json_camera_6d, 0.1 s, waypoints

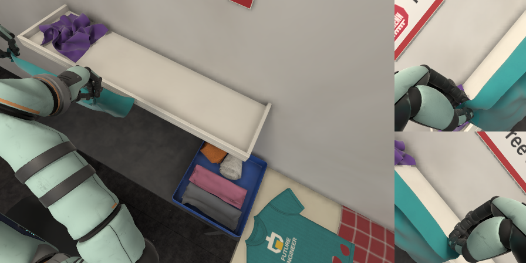R -231 -78 459, -4 26 96, 35 -90 26, 0, tips 14 40 101, 17 46 104, 4 46 104. L -430 -179 485, 1 29 96, -58 78 -23, 0, tips 13 -36 103, 18 -48 105, 4 -46 104. Base. Camera 1776, 12 -45 -89
{"right": {"position": [-0.231, -0.078, 0.459], "rotation": [-0.936, -0.347, 0.054, 0.349, -0.901, 0.258], "gripper": 0.000, "thumb": [0.014, 0.040, 0.101], "index": [0.017, 0.046, 0.104], "middle": [0.004, 0.046, 0.104]}, "left": {"position": [-0.430, -0.179, 0.485], "rotation": [0.813, 0.555, -0.175, -0.582, 0.780, -0.228], "gripper": 0.000, "thumb": [0.013, -0.036, 0.103], "index": [0.018, -0.048, 0.105], "middle": [0.004, -0.046, 0.104]}, "base": [0.000, 0.000, 0.000]}

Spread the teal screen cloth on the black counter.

{"right": {"position": [-0.236, -0.052, 0.514], "rotation": [-0.938, -0.343, 0.046, 0.342, -0.899, 0.275], "gripper": 0.000, "thumb": [0.015, 0.048, 0.098], "index": [0.017, 0.038, 0.100], "middle": [0.004, 0.043, 0.102]}, "left": {"position": [-0.437, -0.154, 0.539], "rotation": [0.811, 0.557, -0.176, -0.584, 0.767, -0.266], "gripper": 0.000, "thumb": [0.014, -0.047, 0.099], "index": [0.017, -0.038, 0.101], "middle": [0.004, -0.044, 0.103]}, "base": [0.000, 0.001, 0.000]}
